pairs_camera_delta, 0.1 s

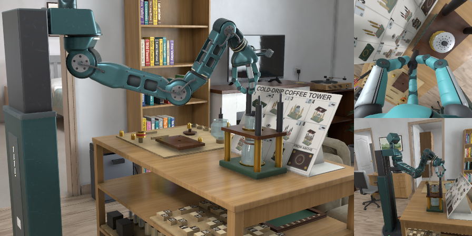R 261 -103 1577, 19 95 24, -78 30 -55, 16, tips 0 -16 151, 14 8 152, -14 8 152. Base. Camera 1273, -1 -98 -18

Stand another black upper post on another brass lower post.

position x=+0 y=+11 z=+2 rotation rx=+0.2 ry=+0.0 rz=-0.3 grip=-15 thumb thumb_x=+0 thumb_y=+16 thumb_z=-8 index index_x=-21 index_y=-12 index_z=-13 middle middle_x=+20 middle_y=-12 middle_z=-13
